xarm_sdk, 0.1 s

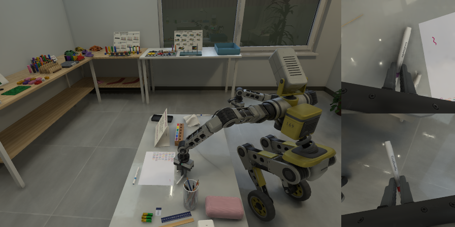R 500 -50 53, 0 0 -100, 100 2 0, 10. L 105 692 17, 0 0 -100, 85 53 0, 10. Base. Camera -654 1092 919, 80 -35 -49, -42 -91 -4
right.set_servo_cartesian([499.7, -49.8, 53.0, -179.9, 0.1, 91.2])
right.set_gripper_position(75)
left.set_servo_cartesian([104.8, 692.1, 17.2, 179.9, 0.1, 122.1])
left.set_gripper_position(75)
base.move(0.0, 0.0, 0.0)

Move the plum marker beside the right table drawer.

right.set_servo_cartesian([499.5, -50.0, 53.2, -180.0, 0.1, 91.2])
right.set_gripper_position(0)
left.set_servo_cartesian([104.7, 692.0, 12.2, 179.8, 0.1, 122.1])
left.set_gripper_position(168)
base.move(-0.3, 0.0, 0.0)
